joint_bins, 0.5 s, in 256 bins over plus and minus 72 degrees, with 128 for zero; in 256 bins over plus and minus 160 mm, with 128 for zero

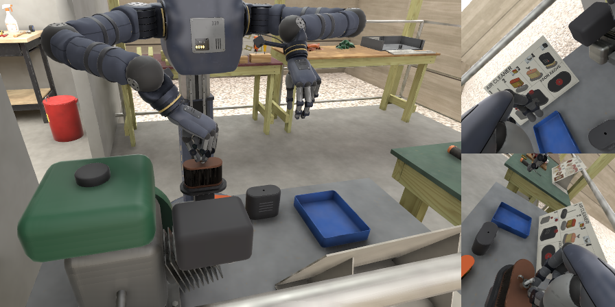R joints 84 44 -90 80 109 -55 -39, 609 -171 286, -1 1 -100, 39 92 0, 0, tips 16 38 123, 17 53 123, 6 44 65, -10 41 58, -22 41 53. L joints 92 44 -91 118 56 -76 71, 530 122 343, 0 1 -100, -99 12 0, 54, tips 15 -12 124, 24 -81 125, 6 -81 125, -10 -40 66, -22 -39 60. Torso joints 753. Base. Camera 1202 -332 633, -82 32 -48, 36 93 2

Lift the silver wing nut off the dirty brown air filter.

126 118 135 110 141 106 90 0 128 128 129 128 129 128 128 129 127 127 130 127 128 128 127 127 128 128 128 127 128 128 144 128 128 128 128 128 128 128 128 128 128 128 128 128 128 128 131 128 128 128
